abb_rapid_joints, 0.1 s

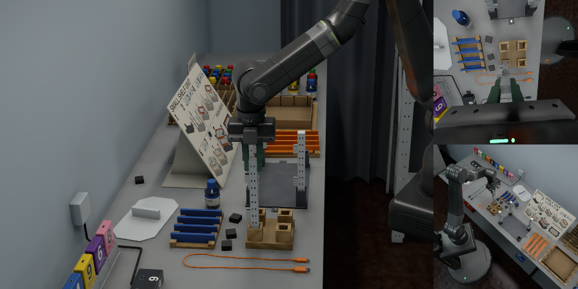R joints -47 36 86 0 58 108, 444 313 228, 0 0 -100, -88 -48 0, 20. Torso joints 526. Base. Camera -358 1453 936, 57 -71 -42, -80 -60 -5
MoveAbsJ [-46.7,35.7,86.1,0.0,58.3,108.2], vmax, fine, tool0;
g_MoveTo 19.5;
Set_torso [526.1];
Set_base [0.0,0.0,0.0];

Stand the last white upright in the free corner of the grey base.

MoveAbsJ [-46.7,34.4,85.2,-0.1,60.4,108.2], vmax, fine, tool0;
g_MoveTo 0.0;
